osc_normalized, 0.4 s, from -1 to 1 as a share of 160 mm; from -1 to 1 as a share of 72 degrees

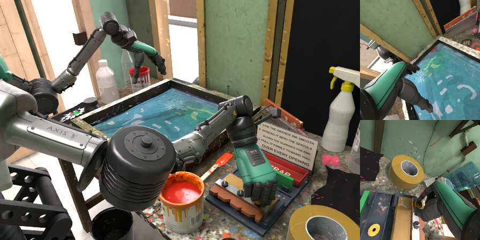R 529 -402 80, -1 1 -100, -26 -97 -1, 9, tips 16 30 124, 16 63 125, 7 44 70, -10 40 62, -21 39 57. L 556 125 234, 0 0 -100, -100 0 0, 96, tips 15 12 123, 21 -106 124, 4 -106 125, -13 -107 122, -28 -104 102. Base. Camera 118 -705 597, 48 72 -51, 81 -58 -7

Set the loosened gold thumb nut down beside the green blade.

[0.003, 0.003, 0.007, 0.000, -0.010, 0.683, 1.00, -0.001, 0.032, -0.007, 0.003, -0.024, -0.007, 0.001, 0.001, -0.024, 0.001, 0.003, -0.017, -0.004, 0.002, -0.017, 0.000, 0.000, 0.000, 0.000, 0.000, 0.000, -1.00, 0.000, 0.000, 0.000, 0.000, 0.000, 0.000, 0.000, 0.000, 0.000, 0.000, 0.000, 0.000, 0.000, 0.000, 0.000, 0.000, 0.000, 0.000]
